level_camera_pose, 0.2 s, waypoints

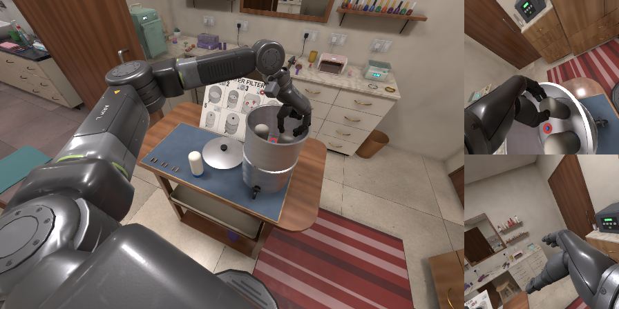R 493 100 -27, -15 30 94, 92 -32 24, 96, tips 15 -12 123, 21 106 124, 4 106 125, -13 107 122, -28 104 102. L 182 354 412, -1 100 0, -99 -1 16, 25, tips 15 -27 124, 24 -67 125, 6 -68 126, -10 -41 62, -22 -40 56. Base. Head 30 48. Camera 1473, 1 75 66, 100 -2 0
R623525243485530594592468524096t500500500i500500500m500500500r500500500l500500500 L545589353499600500401499516025t500500500i500500500m500500500r500500500l500500500 B500500500 E500500

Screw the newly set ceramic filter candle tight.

L546589353500600500403500474027t500501500i500499500r500500502l500500501
